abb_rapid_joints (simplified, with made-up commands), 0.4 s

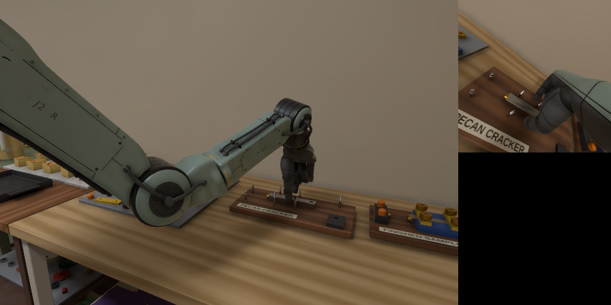R joints 28 36 78 16 -80 -24, 729 -268 61, 0 0 -100, 100 -4 0, 28, tips 19 24 149, 19 89 150, 8 53 89, -13 48 79. Torso joints 617. Base. Camera -17 -432 362, 87 43 -24, 44 -90 0
MoveAbsJ [28.3,36.0,78.1,15.8,-80.4,-23.9], v10, fine, tool0;
g_MoveTo 28.0;
Set_thumb [19.1,23.6,148.5];
Set_index [19.5,88.7,150.3];
Set_middle [8.2,52.6,89.4];
Set_ring [-13.4,48.4,79.4];
Set_torso [617.4];
Set_base [0.0,0.0,0.0];

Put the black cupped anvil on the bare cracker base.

MoveAbsJ [27.6,36.1,83.4,15.2,-85.5,-21.8], v100, fine, tool0;
g_MoveTo 52.9;
Set_thumb [19.7,5.8,148.6];
Set_index [19.6,106.3,150.2];
Set_middle [8.0,52.3,89.1];
Set_ring [-13.4,48.4,79.5];
